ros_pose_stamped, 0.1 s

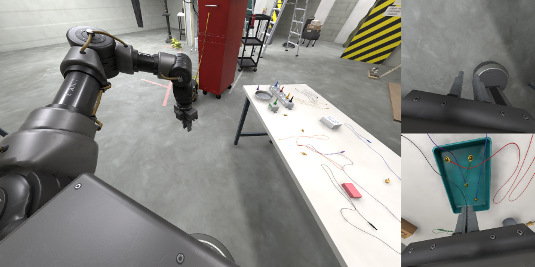R 353 -779 63, -16 -6 -98, 51 -86 -3, 1. L 530 310 141, 0 0 -100, -31 -95 0, 22. Base. Head 26 46. Camera 122 36 602, 62 31 -72, 44 -90 0
right_pose: {position: {x: 0.3535, y: -0.7792, z: 0.0633}, orientation: {x: 0.961, y: 0.264, z: -0.088, w: 0.008}}
right_gripper: {position: 0.0013}
left_pose: {position: {x: 0.5301, y: 0.3104, z: 0.1415}, orientation: {x: 0.988, y: -0.155, z: 0.000, w: 0.001}}
left_gripper: {position: 0.0223}
base: {forward: 0.0000, left: 0.0000, turn_left: 0.000}
head: {pan: 0.455, tilt: 0.803}

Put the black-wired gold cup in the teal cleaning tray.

right_pose: {position: {x: 0.3567, y: -0.7745, z: 0.0570}, orientation: {x: 0.961, y: 0.264, z: -0.084, w: 0.007}}
right_gripper: {position: 0.0002}
left_pose: {position: {x: 0.5302, y: 0.3101, z: 0.1416}, orientation: {x: 0.988, y: -0.155, z: 0.000, w: 0.001}}
